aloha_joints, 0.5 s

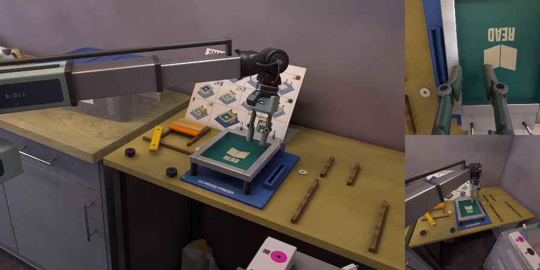R joints 46 94 198 200 -11 -104 -48, 583 -619 118, -26 0 -97, 0 100 0, 30. Torso joints 681. Base. Camera -399 -987 644, 78 44 -45, 51 -86 4
[0.808, 1.649, 0.198, 0.200, -0.194, -1.823, -0.841, 0.31, 0.681, 0.000, 0.000, 0.000]

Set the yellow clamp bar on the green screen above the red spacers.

[0.809, 1.648, 0.198, 0.200, -0.194, -1.821, -0.842, 0.31, 0.681, -0.001, 0.068, 0.002]
